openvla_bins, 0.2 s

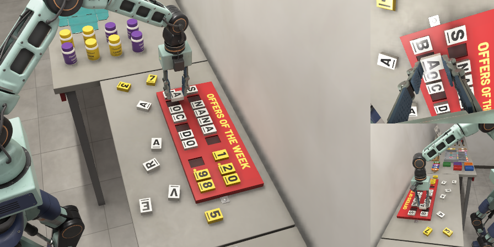R -30 -110 1380, 1 68 73, 96 -21 18, 43. Base. Camera 1007, 0 -68 -73

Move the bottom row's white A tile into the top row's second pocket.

159 121 134 128 128 128 63 128 128 128
